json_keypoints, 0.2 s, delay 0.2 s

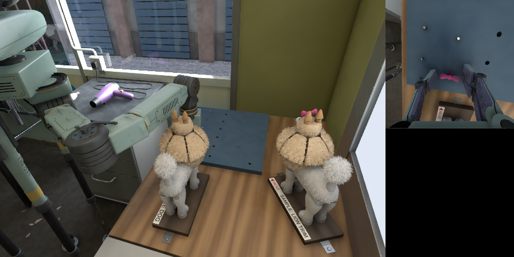R 670 -17 42, 0 -1 -100, 98 -17 0, 58. Base. Camera 664 -747 631, 2 82 -57, 100 -7 -7
{"arm": {"points": [670.4, -15.8, 162.2, 631.8, -9.9, 42.1, 708.9, -23.5, 42.2]}, "base": [0.0, 0.0, 0.000]}

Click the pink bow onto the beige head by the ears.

{"arm": {"points": [670.4, -16.9, 159.2, 642.2, -11.8, 39.2, 698.5, -21.7, 39.2]}, "base": [0.1, 0.0, 0.000]}
